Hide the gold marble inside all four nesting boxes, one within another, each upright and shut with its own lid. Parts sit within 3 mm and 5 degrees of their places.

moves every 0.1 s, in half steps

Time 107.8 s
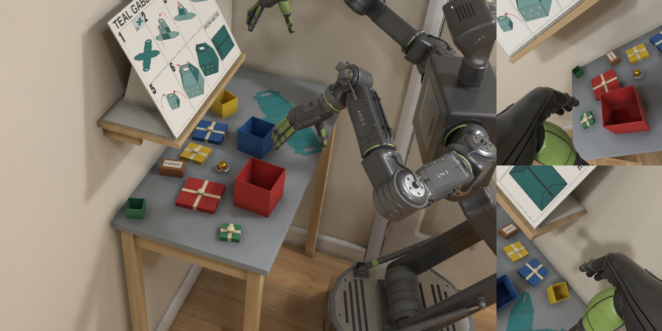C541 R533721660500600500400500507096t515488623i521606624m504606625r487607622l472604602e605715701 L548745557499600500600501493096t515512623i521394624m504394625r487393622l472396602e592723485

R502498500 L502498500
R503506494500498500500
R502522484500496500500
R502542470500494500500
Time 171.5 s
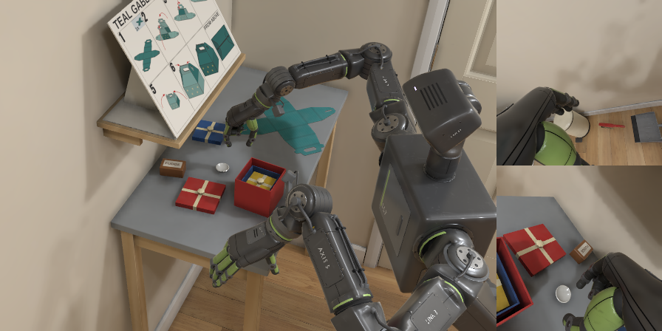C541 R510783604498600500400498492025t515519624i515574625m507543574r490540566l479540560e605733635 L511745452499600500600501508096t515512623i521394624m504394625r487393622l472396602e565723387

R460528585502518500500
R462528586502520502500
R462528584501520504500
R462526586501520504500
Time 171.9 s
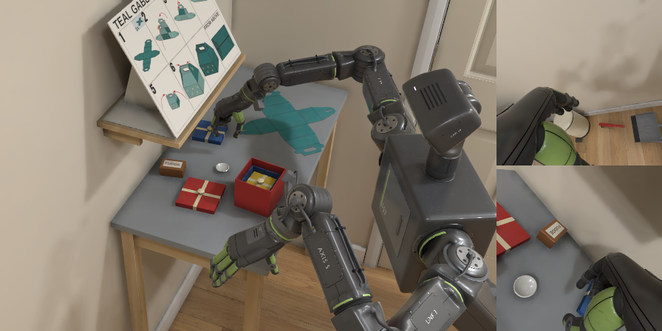C541 R501789624497600501400497507025t515519624i515574625m507543574r490540566l479540560e601736635 L511745452499600500600501508096t515512623i521394624m504394625r487393622l472396602e565723387

R462526584499520504500
R463526582500518502500
R463524576500516498500
R472518559501514496500
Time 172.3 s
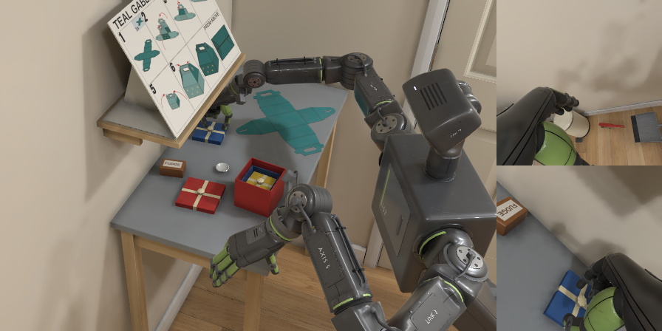C541 R492796642497600500402497520025t515519624i515574625m507543574r490540566l479540560e593742634 L511745453499600500600501508096t515512623i521394624m504394625r487393622l472396602e565723387

R483510538501510496500e468512496
R492502517
hold
hold
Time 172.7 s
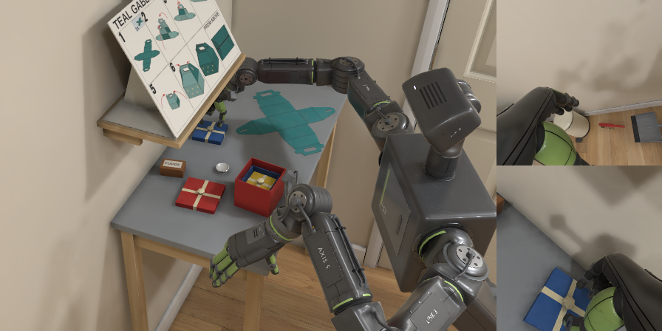C541 R490798648499600500403499525025t515519624i515574625m507543574r490540566l479540560e589744633 L511745452499600500600501508096t515512623i521394624m504394625r487393622l472396602e565723387

hold
R502496498
hold
R502494498
hold
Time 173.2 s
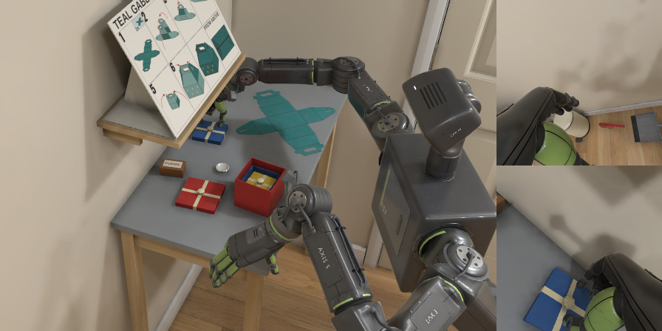C541 R490798648499600500403499525025t515519624i515574625m507543574r490540566l479540560e589744633 L511745452499600500600500508096t515512623i521394624m504394625r487393622l472396602e565723387

hold
hold
R500510498502502500500t500504500i500496500
R500522500
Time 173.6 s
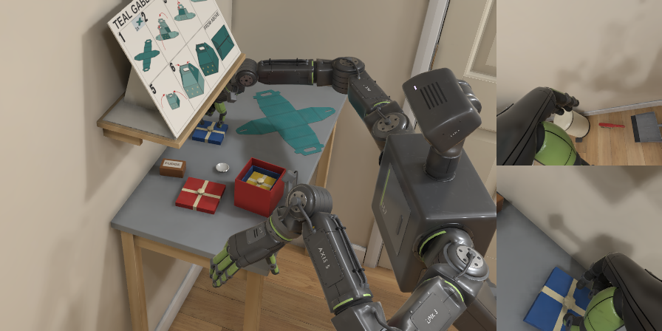C541 R490799648499600501403499525022t515521624i515573625m507543574r490540566l479540560e589744633 L511745452499600500600501508096t515512623i521394624m504394625r487393622l472396602e565723387

R500520500502500500500t500504500i500496500
R502512500t500504500i500496500
R502504498i500496500
Rt500503500i500496500
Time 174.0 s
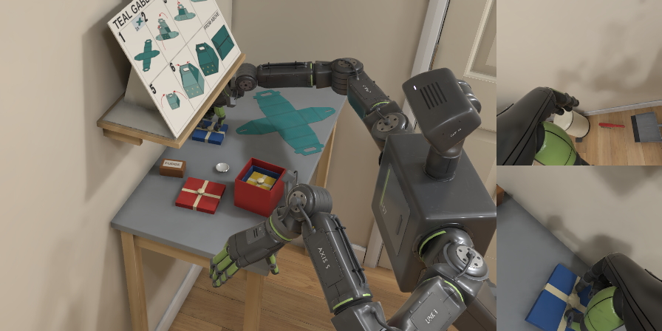C541 R489802648499600501403499525015t515525624i515568625m507543574r490540566l479540560e588745633 L511745452499600500600501507096t515512623i521394624m504394625r487393622l472396602e565723387

Rt500503500i500496500
Rt500504500i500496500
Ri500496500
Rt500504500i500495500
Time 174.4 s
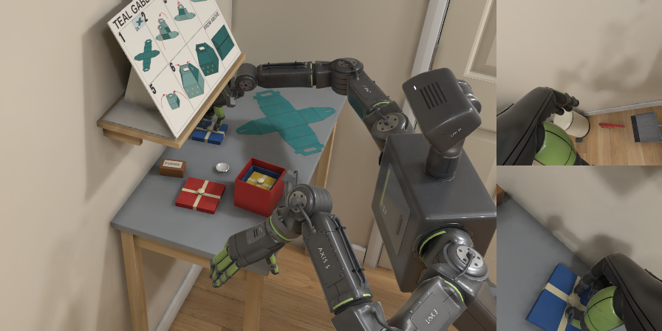C541 R489802648499600501403499525010t515529624i515564625m507543574r490540566l479540560e588745633 L511745452499600500600501508096t515512623i521394624m504394625r487393622l472396602e565723387

Rt499504500i500495500
Rt499500500i500499500
Rt500504499i501495498m500500499r500500499l500500499
R502498498t501507498i501493497m500500497r500500497l500500497
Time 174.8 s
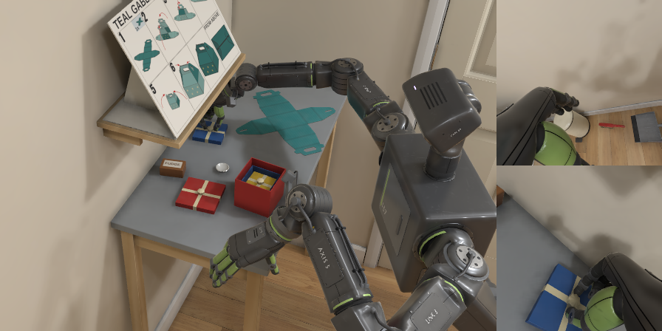C541 R489802648499600501403499525008t515529624i515562625m507543574r490540565l479540559e588745633 L511745452499600500600501508096t515512623i521394624m504394625r487393622l472396602e565723387

Ri501494498
Rt501508498i501493498m500500497r500500497
R502494498m500500497r500500497l500500498
R503476496501500506500m500500497l501501498
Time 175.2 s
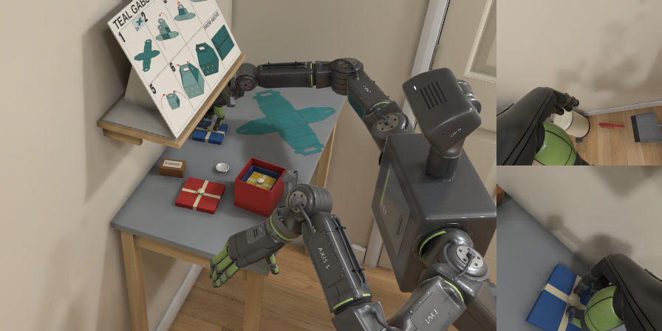C541 R489802648499600501403498525007t515530624i515562625m507544570r490540561l479540556e588745633 L511745452499600500600500508096t515512623i521394624m504394625r487393622l472396602e565723387

R507456491502496512500m500500497r500500497l501501498
R518438474504488515500m500500497l500501498
R527432453504478515500
R533444438501470510500m500500497r499501498l500500498
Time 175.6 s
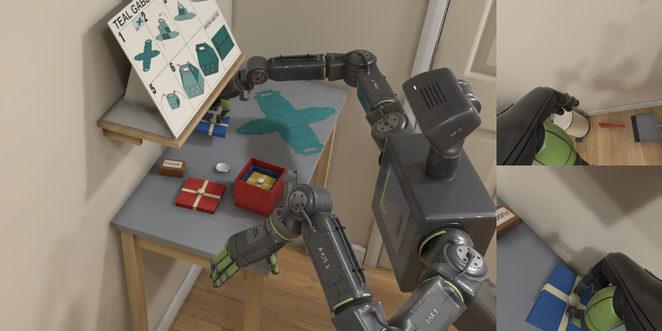C541 R493789641488599503402487513007t515530624i515562625m507544566r491540559l479541554e597739634 L511745452499600500600501507096t515512623i521394624m504394625r487393622l472396602e565723387

R536462430499464504500
R536470428500464502500
R536472428500464500500
R534470430500464498500m500501500r500502499
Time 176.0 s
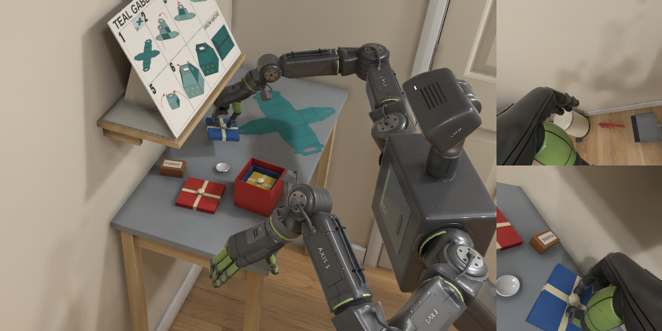C541 R500783625486599500402486486007t515530624i515562625m507544565r490541558l478541552e605734635 L511745452500600500600500507096t515512623i521394624m504394625r487393622l472396602e565723387

R534470430503464494500
R534472430503464490500
R532472430504466488500
R532472430503466492500
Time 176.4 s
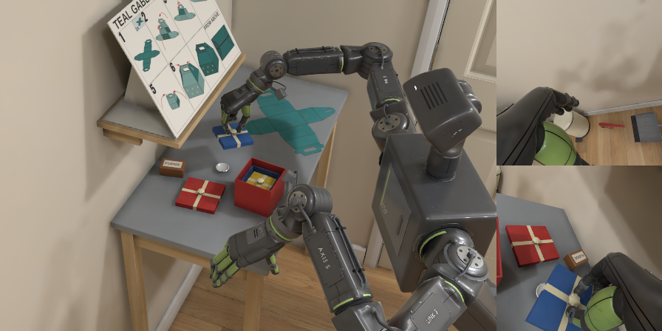C541 R507777610493600501408493461008t515530624i515562625m507544565r490542557l479541552e606733635 L511745452499600500600500508096t515512623i521394624m504394625r487393622l472396602e565723387

R534470428503464496500
R538470428502464500500
R538470428500464502500
R536470428500464502500
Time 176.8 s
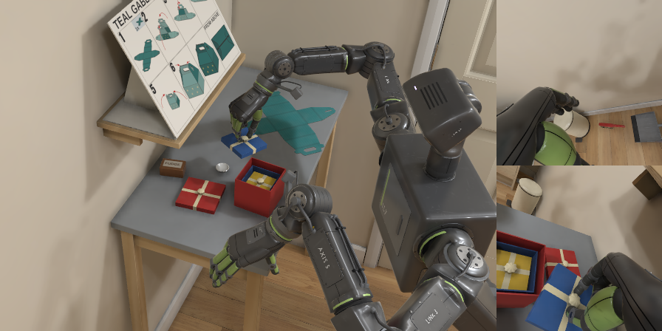C541 R515771595492600500422494437008t515530624i515562625m507544565r490542557l479541552e607732635 L511745452499600500600501508096t515512623i521394624m504394625r487393622l472396602e565722387

R536470428500464502500
R536472428502464502500
R536478428502464502500
R534500432500466500500
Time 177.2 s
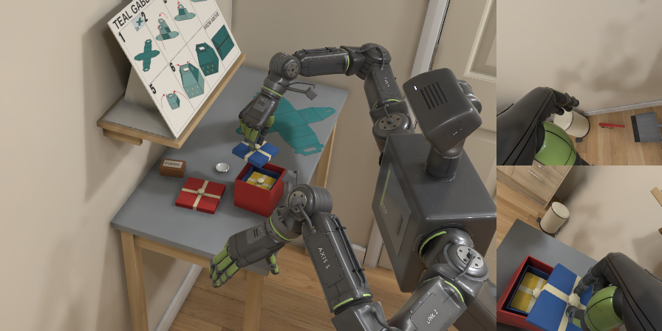C541 R522767580490600500442494418008t515530624i515562625m507544565r490542557l479541552e604734635 L511745452499600500600501507096t515512623i521394624m504394625r487393622l472396602e565722387

R530524440500470500500
R521538463500480500500
R510540483
R505526495498498500500
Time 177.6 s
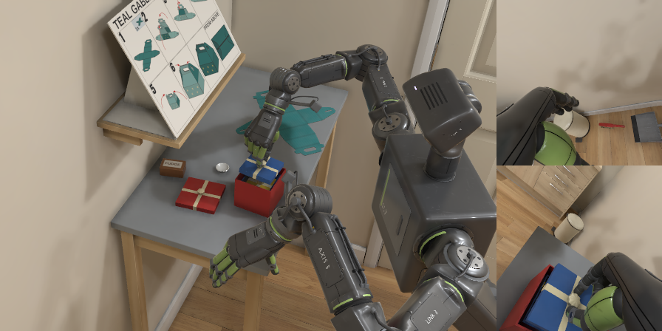C541 R526775573491600499453494412008t515530624i515562625m507544565r490542557l479541552e602735635 L511745452499600500600501507096t515512623i521394624m504394625r487393622l472396602e565722387

hold
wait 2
R500498498
R500500498502498502500t502507498i501493499l500501500
R500504498
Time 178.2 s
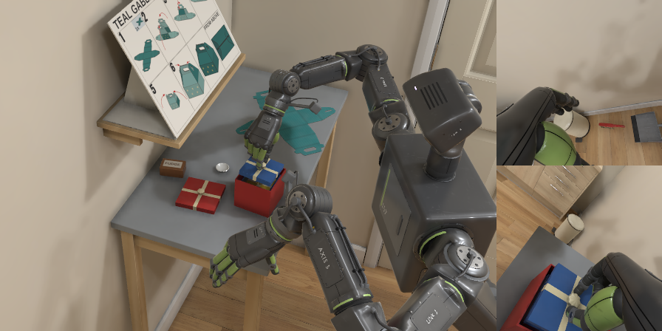C541 R526776573490599498454494412008t515530624i515562625m507544565r490542557l479541552e602735635 L511745452499600500600501508096t515512623i521394624m504394625r487393622l472396602e565722387

R502508498
R502508498
R502508500
R502508500
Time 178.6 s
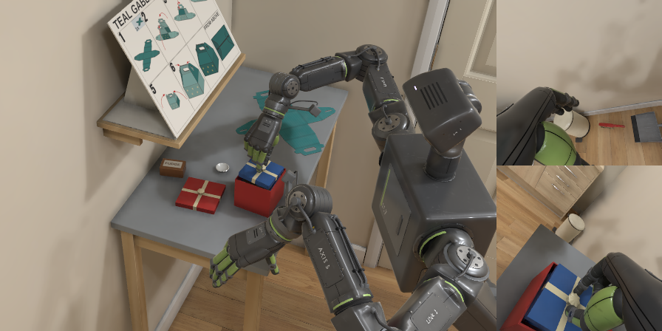C541 R526778573490599498454494411008t516531624i515562626m507544565r490542557l478542552e603735635 L511745452499600500600501508096t515512623i521394624m504394625r487393622l472396602e565723387

R504508499
R504510499
R502510500
R502508500500498500500
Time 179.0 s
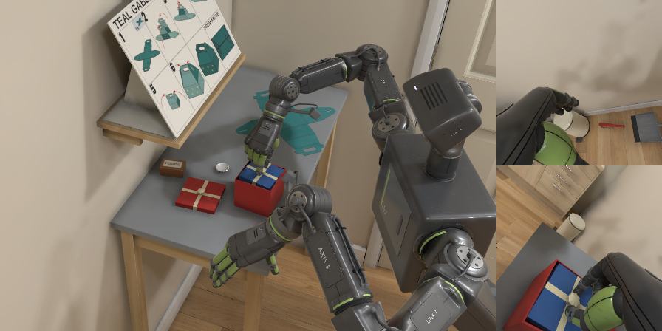C541 R526781573490599498454494411008t516531624i515562626m507544565r490542557l478542552e603734635 L511745452499600500600501508096t515512623i521394624m504394625r487393622l472396602e565723387

R502506500
R500504498
hold
R500502498
